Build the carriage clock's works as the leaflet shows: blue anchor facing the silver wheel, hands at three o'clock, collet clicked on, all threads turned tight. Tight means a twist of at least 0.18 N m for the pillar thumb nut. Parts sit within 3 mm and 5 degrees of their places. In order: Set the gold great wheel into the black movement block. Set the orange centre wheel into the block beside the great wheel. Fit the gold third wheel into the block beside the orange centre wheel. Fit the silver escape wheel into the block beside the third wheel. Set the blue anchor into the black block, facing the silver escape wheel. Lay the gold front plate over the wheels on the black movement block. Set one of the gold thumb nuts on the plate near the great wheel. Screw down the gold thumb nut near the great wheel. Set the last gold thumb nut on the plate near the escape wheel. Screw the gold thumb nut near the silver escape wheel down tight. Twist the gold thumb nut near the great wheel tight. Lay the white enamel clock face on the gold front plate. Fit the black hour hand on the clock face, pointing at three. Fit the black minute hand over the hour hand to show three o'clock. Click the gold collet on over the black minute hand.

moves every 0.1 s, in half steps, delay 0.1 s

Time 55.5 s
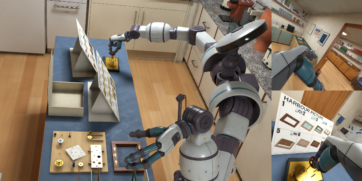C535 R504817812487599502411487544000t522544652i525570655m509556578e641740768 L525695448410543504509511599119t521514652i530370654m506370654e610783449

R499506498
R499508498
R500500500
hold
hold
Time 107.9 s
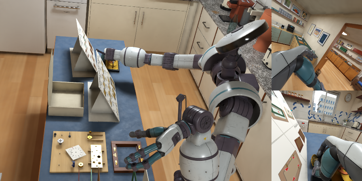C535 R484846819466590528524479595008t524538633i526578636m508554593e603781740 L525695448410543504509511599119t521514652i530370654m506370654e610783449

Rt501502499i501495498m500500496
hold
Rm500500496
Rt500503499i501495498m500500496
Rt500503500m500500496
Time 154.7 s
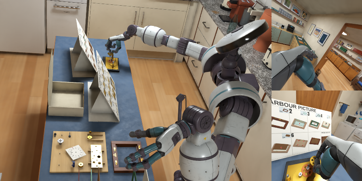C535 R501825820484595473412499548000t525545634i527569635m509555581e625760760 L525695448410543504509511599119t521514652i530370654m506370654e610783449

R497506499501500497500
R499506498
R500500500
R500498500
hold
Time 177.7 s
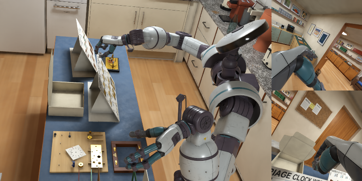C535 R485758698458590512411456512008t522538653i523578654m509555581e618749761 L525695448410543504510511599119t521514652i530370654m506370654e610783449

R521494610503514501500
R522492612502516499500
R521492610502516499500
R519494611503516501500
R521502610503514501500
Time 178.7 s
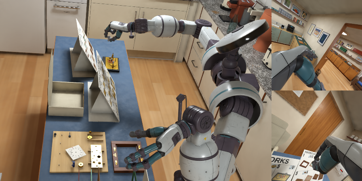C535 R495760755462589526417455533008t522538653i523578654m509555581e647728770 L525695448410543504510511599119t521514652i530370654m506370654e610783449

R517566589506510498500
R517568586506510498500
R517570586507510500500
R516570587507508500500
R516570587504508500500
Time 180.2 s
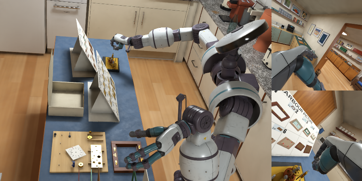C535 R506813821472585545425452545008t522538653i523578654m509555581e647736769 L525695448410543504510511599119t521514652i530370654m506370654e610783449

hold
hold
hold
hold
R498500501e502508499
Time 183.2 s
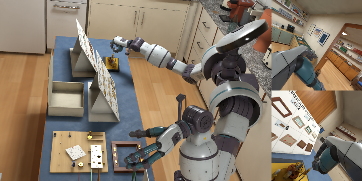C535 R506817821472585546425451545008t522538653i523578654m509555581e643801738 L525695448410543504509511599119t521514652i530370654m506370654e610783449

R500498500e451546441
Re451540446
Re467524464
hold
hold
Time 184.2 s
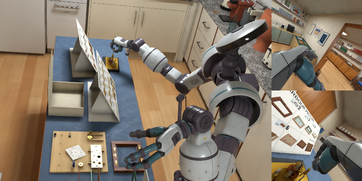C535 R506817821472584546424451543008t522538653i523578654m509555581e634811725 L525695448410543504509511599119t521514652i530370654m506370654e610783449

R501508502499470498500
R502506503498466501500
R502508503498464501500e556428573
R501510502498464501500e547424570
R501510502498468501500
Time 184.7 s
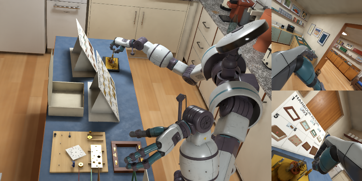C535 R506820821462585538416452523008t522538653i523578654m509555581e646799740 L525695448410543504510511599119t521514652i530370654m506370654e610783449

R502514503498474501500
R502518503498480501500
R501520502497482499500
R501516502498486501500e492492505
R500508500498492501500
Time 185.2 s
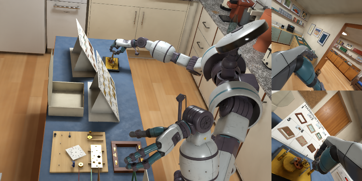C535 R506824821455585528413452505008t522538653i523578654m509555581e649788749 L525695448410543504509511599119t521514652i530370654m506370654e610783449

hold
hold
hold
R500504500
R500508500499500498500
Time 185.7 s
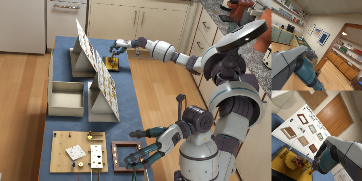C535 R506825821453585526413451502008t522538653i523578654m509555581e649787749 L525695448410543504509511599119t521514652i530370654m506370654e610783449

R502510499
R503506501
R502506499502500499500
R500504500
R500504500
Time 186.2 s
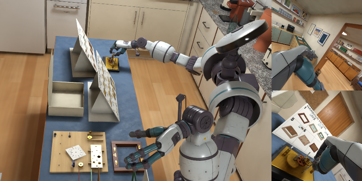C535 R506827821454585526412452502008t522538653i523578654m509555581e649788749 L525695448410543504509511599119t521514652i530370654m506370654e610783449

R500504500
R500504500
R500506500
hold
Rt499503499i500497500
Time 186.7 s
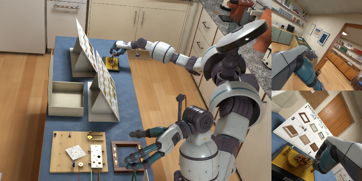C535 R506828821454585526412452502004t522541653i524575653m509555581e648788749 L525695448410543504509511599119t521514652i530370654m506370654e610783449

hold
Rt499500500i500501501m500500501
Rm500499502
Rm500499503
Rt501501500i500499500
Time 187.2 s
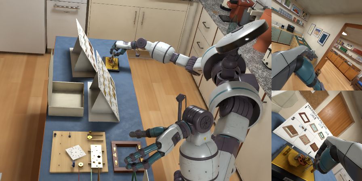C535 R506828821454585526412452502003t521542652i524575654m509555582e648788748 L525695448410543504509511599119t521514652i530370654m506370654e610783449

R500498500m500500502
R500494500
R500492500
R500492500m500500501
R500494500i500499500
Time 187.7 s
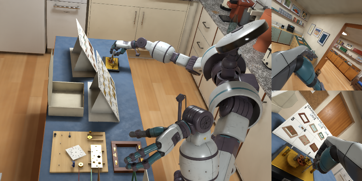C535 R506827821454585526412452502003t522542652i524574654m509554585e649788749 L525695448410543504509511599119t521514652i530370654m506370654e610783449

R500494500
Rt500502500
Ri500498499
hold
hold
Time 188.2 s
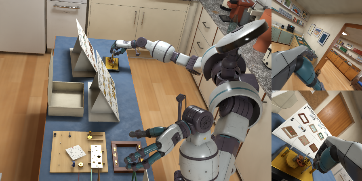C535 R506826821454585526412452502002t522542653i524574654m509554585e649787749 L525695448410543504509511599119t521514652i530370654m506370654e610783449

R500498500500502493500i500499500
R497498499502504485500
R496496498505508475500
R497500495507510470500t499502500
R496498498507510470500i500498499
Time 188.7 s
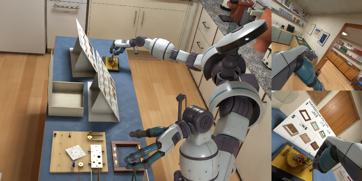C535 R506826821467589530407464504002t522542653i524574654m509554585e648782752 L525695448410543504509511599119t521514652i530370654m506370654e610783449

R496500498507512470500t500503499i501497499m500500499
R497500499507512470500t501504499i501496499m500500498
R497500499507510470500t501505499m500500497
R497500499505508475500m500501497
R497502499504506483500t500504499
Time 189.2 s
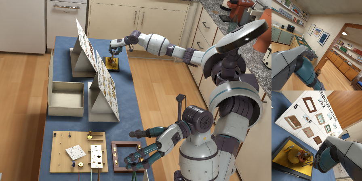C535 R507827821494593537401489512000t521543653i525573654m509555583e641776755 L525695448410543504509511599119t521514652i530370654m506370654e610783449

R500506500502504492500
R500510500m500500499
hold
hold
hold
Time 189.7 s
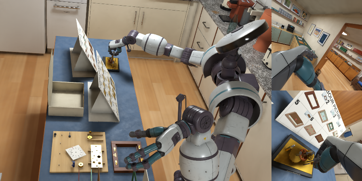C535 R507828821500592539401494514000t521544653i525573654m509555581e637776755 L525695448410543504509511599119t521514652i530370654m506370654e610783449

hold
hold
R502502499506498501500
R502504499510496505500t501503499
R502506499513496506500t500499500i499500500m500500501
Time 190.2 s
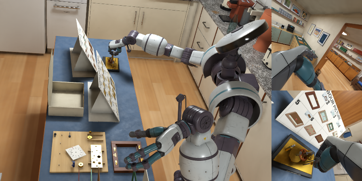C535 R507828821499591541401493513000t521546652i525570653m509555581e637776755 L525695448410543504509511599119t521514652i530370654m506370654e610783449

R502506499512496507500i499501501m500500502
R500506500508498505500m500499503
R498506501m500499503
R497504502i500499500
R498506501t500502500
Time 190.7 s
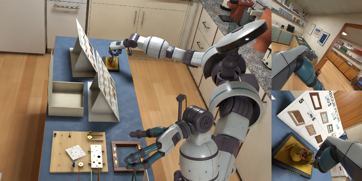C535 R507829821495588547401488511000t522544652i524571654m509554584e641778754 L525695448410543504509511599119t521514652i530370654m506370654e610783449

R498506501
hold
Ri500499500
R500500500t500503499i500498499
Rt500504499i500497499
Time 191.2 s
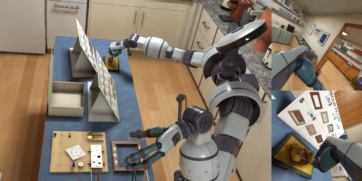C535 R507830821495588547401488511000t522545653i524571655m509554584e641778754 L525695448410543504509511599119t521514652i530370654m506370654e610783449

R499502503t500502500i500499500m500500499
Rm500501500
hold
R499502503t500503499i500499499m500500501
Rt500504499i501498499
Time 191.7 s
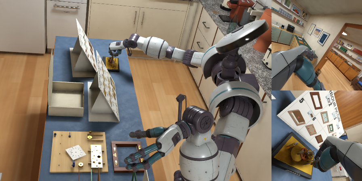C535 R507830821495588547401488511000t522545653i524570654m509555584e641778754 L525695448410543504509511599119t521514652i530370654m506370654e610783449

Ri501497499m500500499
Rt500505499
Rm500500498
R497502502t500502500i500499500m500499500
R495502503t500499500i500501500m500500501
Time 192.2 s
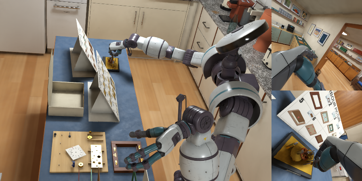C535 R507830821495588547401488511000t522545653i525569654m509555583e641778754 L525695448410543504509511599119t521514652i530370654m506370654e610783449

R495502503
R495502503t500499500i500502500
Rt499500499
hold
hold
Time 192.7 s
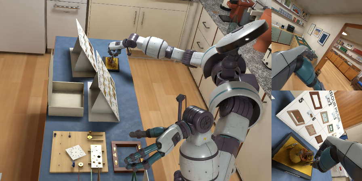C535 R506830822495588547401488511000t523542653i525571654m509555584e639778754 L525695448410543504509511599119t521514652i530370654m506370654e610783449

hold
R499500503t498502500
Rt498503500
R502498503
hold
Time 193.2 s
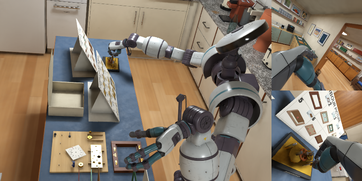C535 R506830822495588547401488511001t523542653i525571654m509555584e639778754 L525695448410543504509511599119t521514652i530370654m506370654e610783449

R500500504t498503499
R500500504t498503499
hold
Rt498504499
Rt498504498
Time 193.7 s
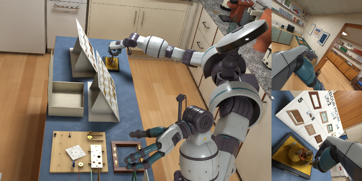C535 R506829822495588547401488511000t522542653i525571654m509555584e640778754 L525695448410543504509511599119t521514652i530370654m506370654e610783449

hold
R500500500t498505498
hold
hold
R498502501t500504499i500499500
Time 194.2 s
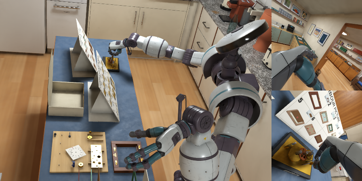C535 R506829822495588547401488511000t521543652i525572654m509555584e640778754 L525695448410543504509511599119t521514652i530370654m506370654e610783449

Rt501503499i500500499
R498500501500502504500
R499500503501506509500
R499500503501512513500i499501500
R499498503503514515500t500503500
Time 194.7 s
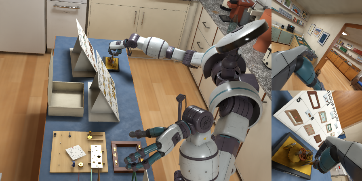C535 R506829822493588547402485514000t522543652i525572653m509555584e641779754 L525695448410543504509511599119t521514652i530370654m506370654e610783449

R501500502504514517500t501503500
R501500502505516518500
R502500503505516518500t500502499
R502500503505516518500t500502499
R501500502503510512500
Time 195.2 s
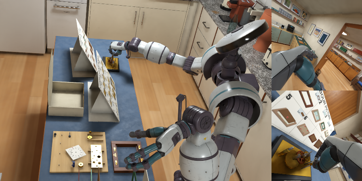C535 R506828823486585550409470527001t522542653i524573654m509555584e643789748 L525695448410543504509511599119t521514652i530370654m506370654e610783449

hold
R499498503
hold
Rt500502499
hold
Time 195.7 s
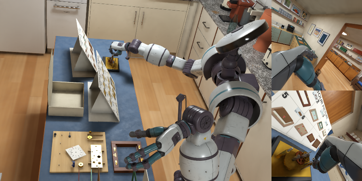C535 R507828823485584551411466529001t522542653i524573654m509555584e644793745 L525695448410543504509511599119t521514652i530370654m506370654e610783449

Rt499502500
R496500500498500494500
R494500502497498488500
R494500502495496482500
R494502502493494478500
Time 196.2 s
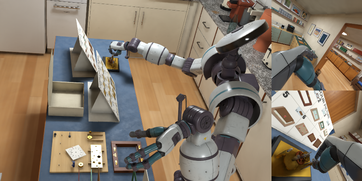C535 R506828823491586550408473529002t522541653i524573654m509555584e641789747 L525695448410543504509511599119t521514652i530370654m506370654e610783449

R494502502492494477500
R494502502493494478500t501502499
R494504502493494481500
R497502502494494483500
Rt500503499
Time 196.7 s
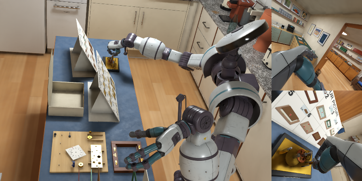C535 R505829823503589545404491525002t522541653i524573654m509555584e635782751 L525695448410543504509511599119t521514652i530370654m506370654e610783449

hold
hold
hold
R496502500497498492500
R494504502496498486500
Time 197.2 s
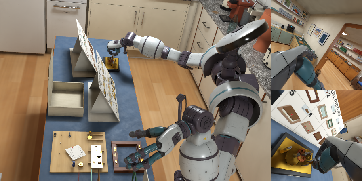C535 R505829823507589544403496524002t523542653i524573654m509555584e632780751 L525695448410543504509511599119t521514652i530370654m506370654e610783449

R494504502494496480500
R494508502493494474500
R494506502493494471500
R494506502493494471500t499503500
R496506500494496475500
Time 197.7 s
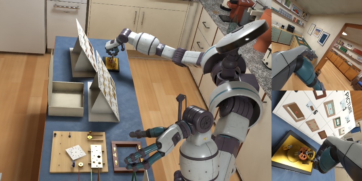C535 R505831823525588541404518519002t523542653i524573654m509555584e618775750 L525695448410543504509511599119t521514652i530370654m506370654e610783449

R496504500494496480500
hold
hold
R500504500t498504499
hold
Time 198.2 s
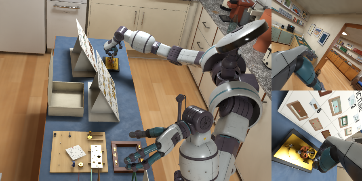C535 R505831823532586539405527517002t523542653i524573654m509555584e612773749 L525695448410543504509511599119t521514652i530370654m506370654e610783449

Rt498502499i499503501m499499508
Rt499500500i500500502
Ri500499501
Ri500496500m500501502
Ri501494500
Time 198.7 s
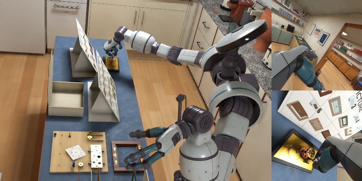C535 R505831823532587539405527517002t522541653i524573655m508554592e612773749 L525695448410543504509511599119t521514652i530370654m506370654e610783449

hold
Ri501495500
Rt499503499i500497499
Rt500507498i501494497m500500498
Rt500509498i501493497m500499496
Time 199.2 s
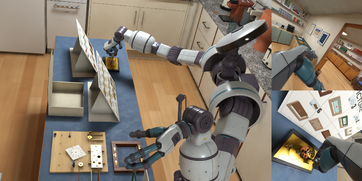C535 R505831823532587539405527517001t522541653i525569655m508555593e612773749 L525695448410543504509511599119t521514652i530370654m506370654e610783449

Rt501508498i501495498
R500500500t500505499i500497499m500500496
Rt500505499i500496499m500500496
R501500502t500504499i500497499
Rm500500498
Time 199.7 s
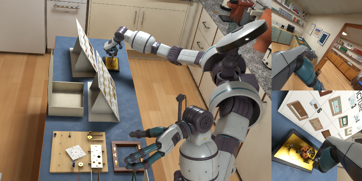C535 R505831823532587539405527517000t522542653i524569655m508554586e612773749 L525695448410543504509511599119t521514652i530370654m506370654e610783449

hold
R500500500
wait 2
R502494499t501505499i501495499
R502488496m500500499
R502476496
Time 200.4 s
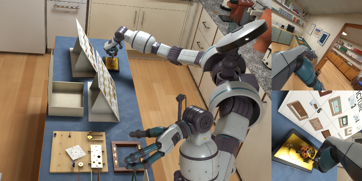C535 R505831823532587539405527517000t522542653i524570655m508554585e613773749 L525695448410543504509511599119t521514652i530370654m506370654e610783449

R502468496m500501498
R504462495
R508464490502502499500
R519472474504508502500
R531484456506512506500
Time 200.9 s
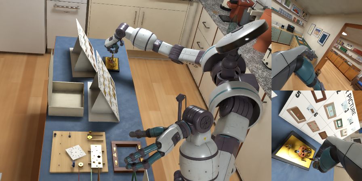C535 R506823822532586539405527517000t522542653i525569655m508555583e616771752 L525695448410543504509511599119t521514652i530370654m506370654e610783449

R539492446507512507500t501506499i501494498
R541494445508514509500t501507498i501493497m500500499
R540496444507514507500t501508498i501492497m500500498
R539500442507514507500t501509497i501491497m500500497
R533504441507512507500t501509497i501490497
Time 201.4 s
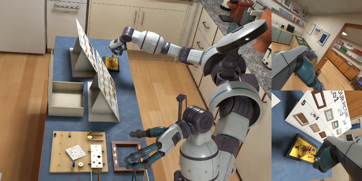C535 R516820809530586542406519529000t522543653i525569655m508555582e634774755 L525695448410543504510511599119t521514652i530370654m506370654e610783449

R525510439506512506500t501510497i502488496m500500498
R515516438505512504500e523514495
R509520437505510504500
R506522439505508504500
R504524440502508503500
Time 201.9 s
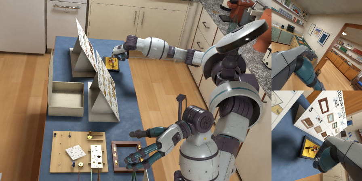C535 R522822793529585544409511540000t522543653i525569655m508555579e644777755 L525695448410543504509511599119t521514652i530370654m506370654e610783449

R502522440502508503500
R503524438505508504500
R503524438507508503500t501506499i501492498m500501499
R504524440505508504500t501507498i501491497
R504522440505508504500t502509498i502490497
